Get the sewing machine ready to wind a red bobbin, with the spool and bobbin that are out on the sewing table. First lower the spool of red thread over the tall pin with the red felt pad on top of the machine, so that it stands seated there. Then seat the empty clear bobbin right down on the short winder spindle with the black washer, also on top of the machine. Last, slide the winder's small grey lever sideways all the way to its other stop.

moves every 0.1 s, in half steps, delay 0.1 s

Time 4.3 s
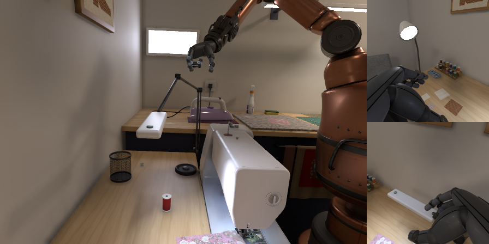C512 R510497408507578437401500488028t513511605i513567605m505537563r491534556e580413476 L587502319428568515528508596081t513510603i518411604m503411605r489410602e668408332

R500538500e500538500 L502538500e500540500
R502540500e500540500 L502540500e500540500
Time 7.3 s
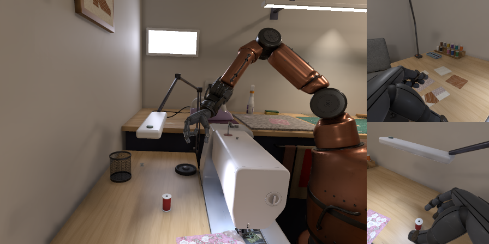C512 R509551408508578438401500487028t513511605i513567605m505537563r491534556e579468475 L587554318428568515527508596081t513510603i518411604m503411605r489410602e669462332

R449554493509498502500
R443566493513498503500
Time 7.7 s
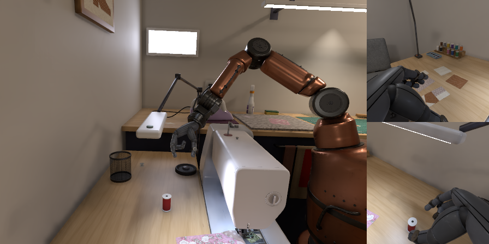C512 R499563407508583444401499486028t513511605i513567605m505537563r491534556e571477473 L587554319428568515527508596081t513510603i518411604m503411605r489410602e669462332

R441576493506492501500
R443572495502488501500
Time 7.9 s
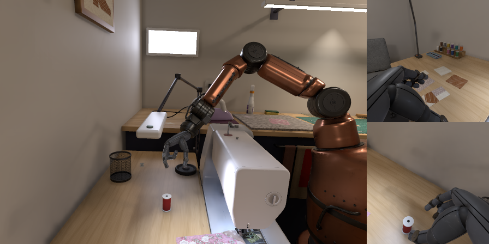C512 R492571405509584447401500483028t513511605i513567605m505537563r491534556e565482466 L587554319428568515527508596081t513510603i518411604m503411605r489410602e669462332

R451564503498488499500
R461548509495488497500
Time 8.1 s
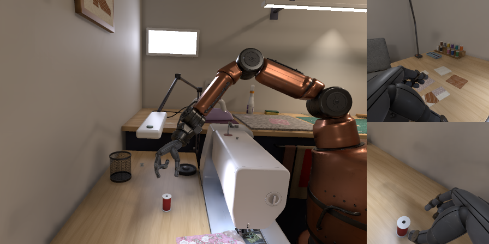C512 R487579405511585448402500478028t513511605i513567605m505537563r491534556e559488459 L587554318428568515527508596081t513510603i518411604m503411605r489410602e669462332

R479526505495492497500
R494508501
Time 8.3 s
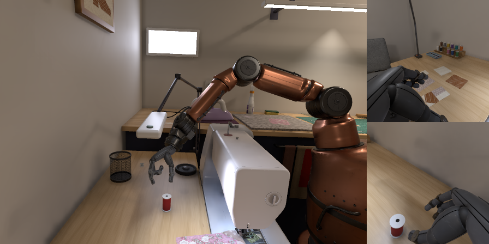C512 R483584406515583447403501474028t513511605i513567605m505537563r491534556e556495455 L587554318428568515527508596081t513510603i518411604m503411605r489410602e669462332

hold
hold
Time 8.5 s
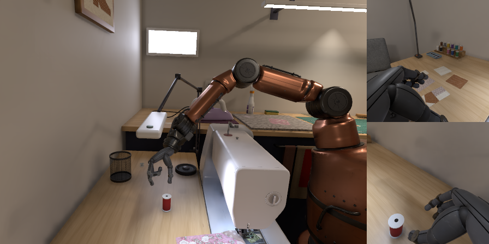C512 R483584406516583446404501474028t513511605i513567605m505537563r491534556e555497454 L587554318428568515527508596081t513510603i518411604m503411605r489410602e669462332

R506508490t500501500i500499500e500506510
R512520481500500502500
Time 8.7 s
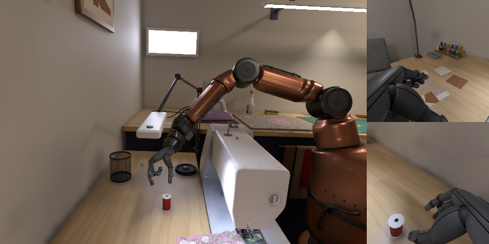C512 R483585405515583446404501474028t513511605i513567605m505537563r491534556e555498455 L587554318428568515527508596081t513510603i518411604m503411605r489410602e669462332

R519528475
R521532468
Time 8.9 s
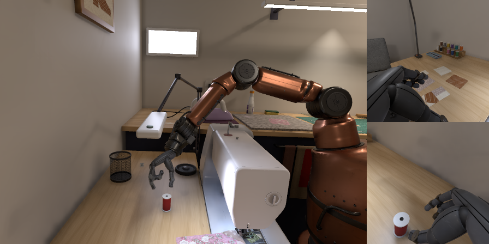C512 R484587403515583446403500474027t513512605i513566605m505537563r491534556e555499455 L587554318428568515527508596081t513510603i518411604m503411605r489410602e669463332

R516530472
R511524479
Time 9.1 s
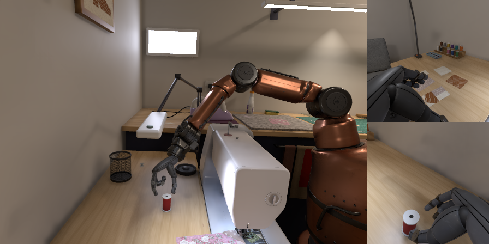C512 R487591400515583446403500474027t513512605i513566605m505537563r491534556e555501456 L587554318428568515527508596081t513510603i518411604m503411605r489410602e669462332

R507516486499500502500
R504512489
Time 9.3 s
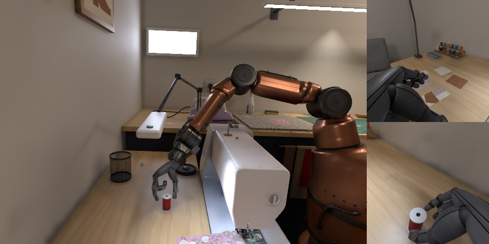C512 R488593398515583446403500474027t513512605i513566605m505537563r491534556e554503456 L587554318428568515527508596081t513510603i518411604m503411605r489410602e669462332

R501506496
hold
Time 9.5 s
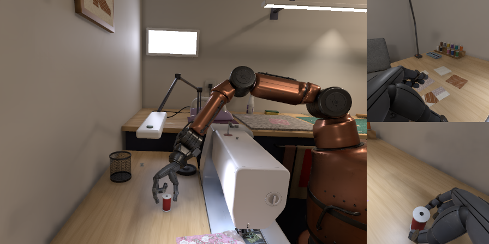C512 R488594397514583446403499474027t513512605i513566605m505537563r491534556e554505457 L587554318428568515527508596081t513510603i518411604m503411605r489410602e669462332

hold
hold
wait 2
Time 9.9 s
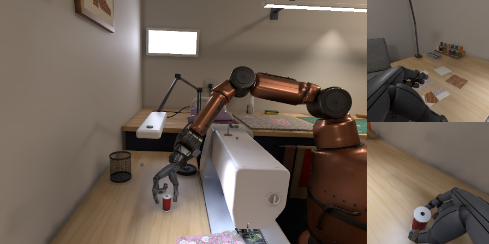C512 R488594397514583446403499474027t513512605i513566605m505537563r491534556e554505457 L587554318428568515527508596081t513510603i518411604m503411605r489410602e669462332

R500498498
hold
hold
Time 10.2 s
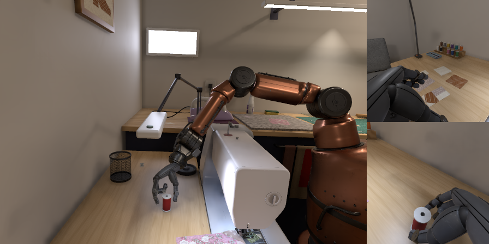C512 R488594396514583446403499474027t513512605i513566605m505537563r491534556e554505457 L587554318428568515527508596081t513510603i518411604m503411605r489410602e669462332

hold
Rt500505500i500495500
hold
Rt500505500i500495500
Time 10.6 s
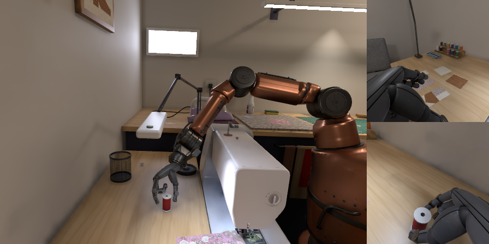C512 R488594396514583446403499474025t513513605i513565605m505537563r491534556e554505457 L587554318428568515527508596081t513510603i518411604m503411605r489410602e669463332

Rt500505500i500495500
Rt500505500i500495500
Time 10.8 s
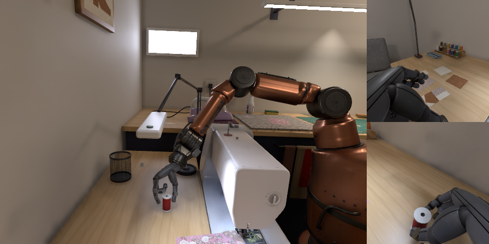C512 R488594396514583446403499474020t513516605i513562605m505537563r491534556e554505457 L587554318428568515527508596081t513510603i518411604m503411605r489410602e669463332

Rt500505500i500495500
Rt500505500i500494500
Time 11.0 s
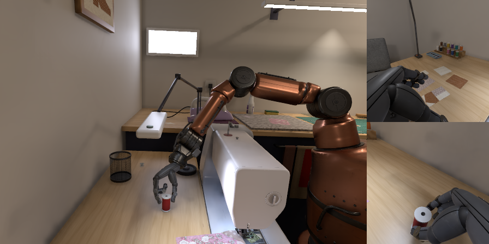C512 R488594396514583446403499474016t513519605i513559606m505537563r491534556e554505457 L587554318428568515527508596081t513510603i518411604m503411605r489410602e669463332

Rt500504499i500495499r500500499
Rt500512497i501488497m500500498r500500498
Rt501519494i502482494m500500497r500500497
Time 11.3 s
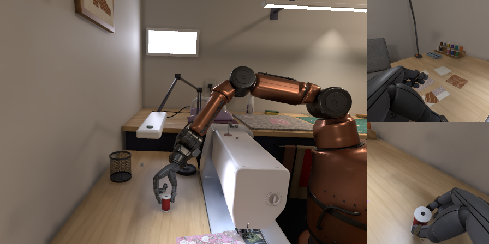C512 R488594396514583446403499474014t513520605i513557606m505537563r491534556e554505457 L587554318428568515527508596081t513510603i518411604m503411605r489410602e669463332

Rt502520493i503481493
Rt502521493i504479492m500500497r500500498
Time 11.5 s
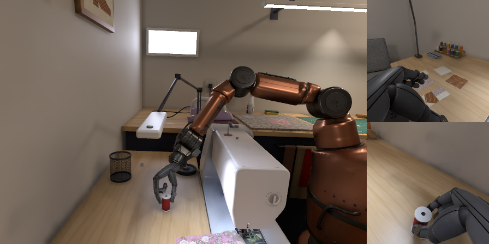C512 R488594396514583446403499474013t513521605i512557606m505537561r491534554e554505457 L587554318428568515527508596081t513510603i518411604m503411605r489410602e669463332

Rr500500498
Rm500500497r500500498
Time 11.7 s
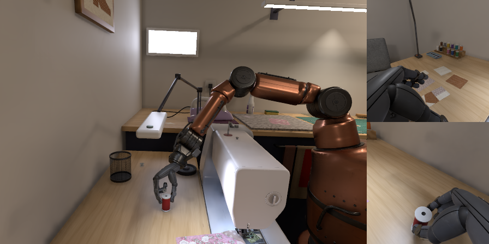C512 R488594396514583446403499474012t513522604i513556605m505537559r491534553e554505457 L587554318428568515527508596081t513510603i518411604m503411605r489410602e669463332

Rr500500498
R505486503
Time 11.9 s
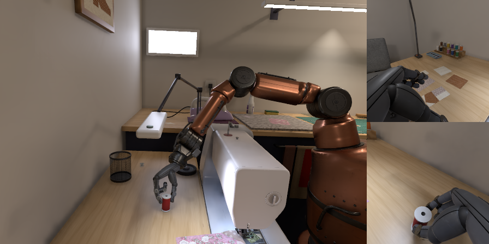C512 R488594396514583446403499474012t512521604i515556605m505537558r491534551e554505457 L587554318428568515527508596081t513510603i518411604m503411605r489410602e669463332

R510460508501500498500i501480493m500500498r500501498
R519432518
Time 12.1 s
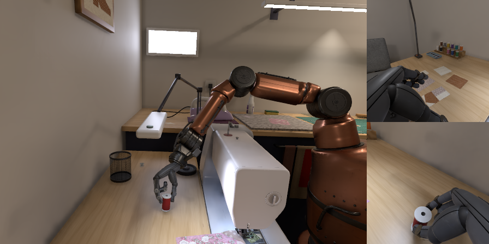C512 R488593397514583446403499474012t512522604i515556605m505537557r491534550e554504457 L587554318428568515527508596081t513510603i518411604m503411605r489410602e669463332

R531414526
R539408536500502498500t503521493m500500498r500501498e542410529
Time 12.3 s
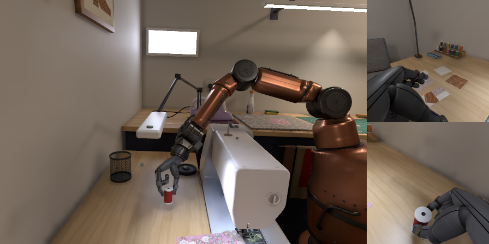C512 R490586398515583446403500474012t512522604i513556605m505537555r491535549e556497458 L587554318428568515527508596081t513510603i518411604m503411605r489410602e669462332

R542406539500502498500e552408527
R545408541500502500500e558410519
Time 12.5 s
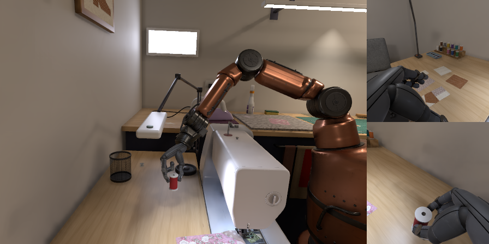C512 R494576402514583446403500475012t512522604i512556605m505537554r491535548e561487461 L587554318428568515528508596081t513510603i518411604m503411605r489410602e669462332

R547410542500504500500m500501499e563414514
R547412544e571418512
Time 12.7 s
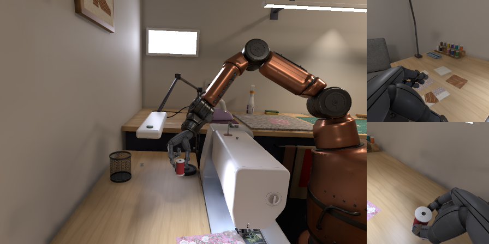C512 R499566406514583446403500476012t513522604i512556605m505537553r491536547e567477463 L587554318428568515527508596081t513510603i518411604m503411605r489410602e669463332

R548416548500504500500e574424507
R551418550500506500500e579428504
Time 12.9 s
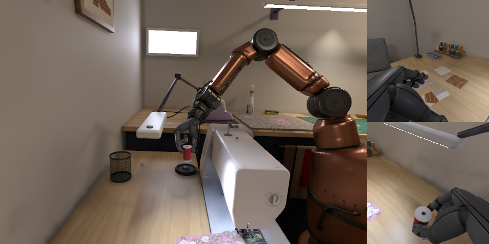C512 R504556411513583446403500477012t513522604i512556605m505537553r491536547e575468465 L587554318428568515527508596081t513510603i518411604m503411605r489410602e669463332

R555418551500506500500e585432503
R558424552500508500500
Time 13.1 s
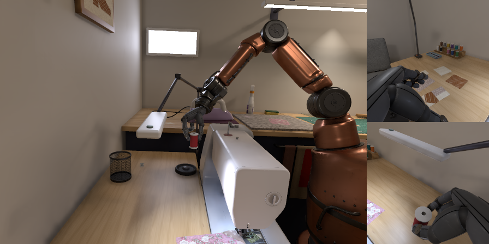C512 R509547416511583445402500480013t513522604i512556605m505538553r491536547e584460465 L587554318428568515528508596081t513510603i518411604m503411605r489410602e669462332

R560428556500510500500
R568436554500510500500
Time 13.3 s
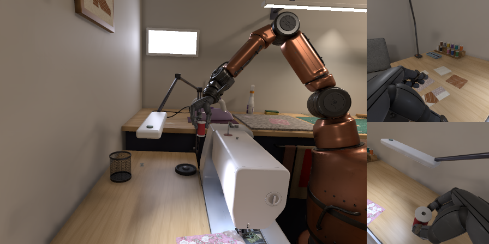C512 R515538422509583445402500483013t513522604i512556605m505538553r491536547e593453465 L587554318428568515528508596081t513510603i518411604m503411605r489410602e669462332

R579444547500512500500
R578456533500514500500
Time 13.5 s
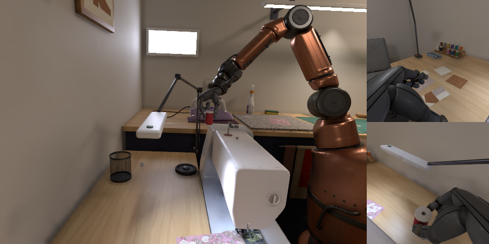C512 R523531428507583445401499487013t513522604i512556605m505538553r491536547e604447464 L587554318428568515527508596081t513510603i518411604m503411605r489410602e669463332

R572468516500512498500
R548484505
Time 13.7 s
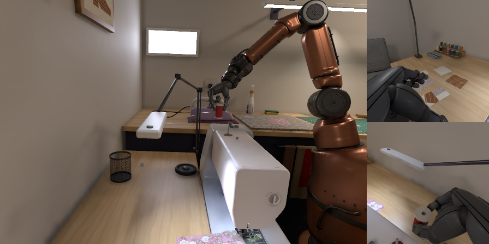C512 R532526432503583444400499492013t513522604i512556605m505538553r491536547e616443462 L587554318428568515527508596081t513510603i518411604m503411605r489410602e669462332

R521494501501502498500
hold
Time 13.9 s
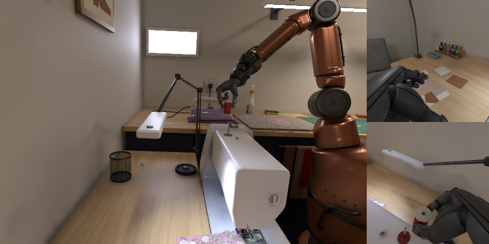C512 R538524432502583444400499495013t513522604i512556605m505538553r491536547e623442460 L587554318428568515527508596081t513510603i518411604m503411605r489410602e669462332

hold
hold
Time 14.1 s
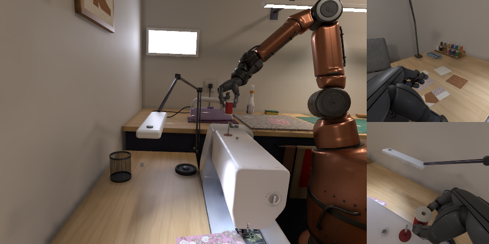C512 R538524433503583445400500496013t513522604i512556605m505538553r491536547e624442459 L587554318428568515527508596081t513510603i518411604m503411605r489410602e669462332

R501502487
R500506475499500502500
